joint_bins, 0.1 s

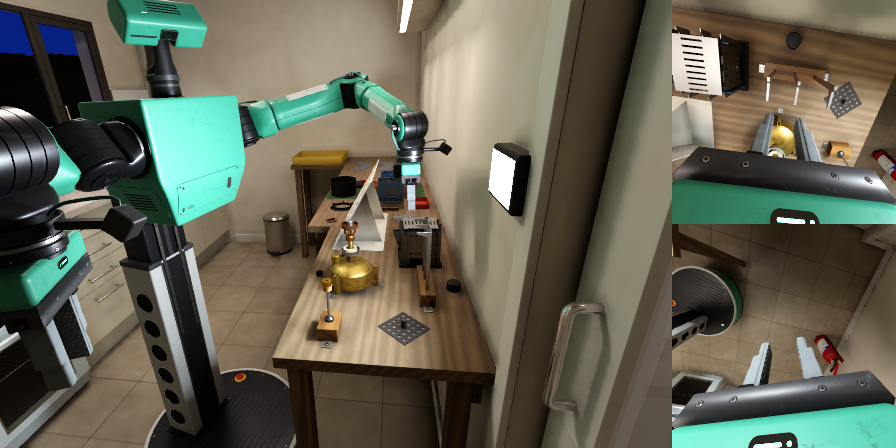R joints 129 93 -118 112 92 -102 -18, 424 -552 325, 0 -1 -100, 61 -79 0, 34. L joints 108 37 -115 94 -79 75 -117, 635 211 266, 4 3 -100, 18 -98 -2, 28. Torso joints 771. Base. Camera 789 -705 566, -36 86 -36, 93 37 -5

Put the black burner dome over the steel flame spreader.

128 128 128 128 128 128 128 79 124 122 129 111 129 128 135 65 128 128 128 128
